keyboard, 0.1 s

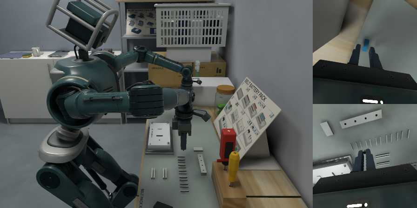R 100 542 877, 1 100 -1, -3 -1 -100, 8. L 174 600 1435, 0 100 0, 18 0 -98, 24. Base. Camera 643, 0 38 92, 100 1 0

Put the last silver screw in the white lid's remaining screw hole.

R> a18 r1 w13 x3
